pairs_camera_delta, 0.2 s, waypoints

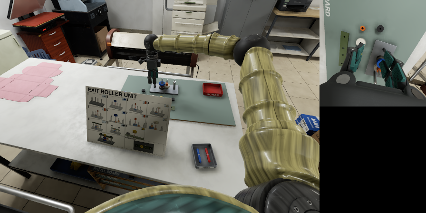R -43 -182 988, 0 70 72, 14 -71 69, 55. Base. Head -24 46. Camera 720, 0 -70 -72

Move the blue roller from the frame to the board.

position x=+55 y=-29 z=+31 rotation rx=+0.1 ry=+0.1 rz=-0.3 grip=+1 | base forward=+0 left=+0 turn_left=+0.0 | head pan=+0.9 tilt=-0.2
